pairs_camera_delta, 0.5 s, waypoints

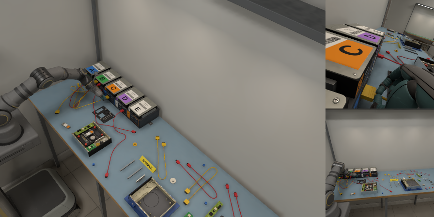R -368 -62 1643, 36 50 79, 54 58 -61, 0, tips 14 32 90, 16 44 91, 6 37 54. Base. Camera 1203, 10 -69 -72

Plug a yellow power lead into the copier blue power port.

position x=-6 y=-10 z=-20 rotation rx=+0.0 ry=-0.1 rz=+0.0 grip=+8 thumb thumb_x=+1 thumb_y=-8 thumb_z=+0 index index_x=-2 index_y=+9 index_z=+0 middle middle_x=-1 middle_y=-1 middle_z=+8
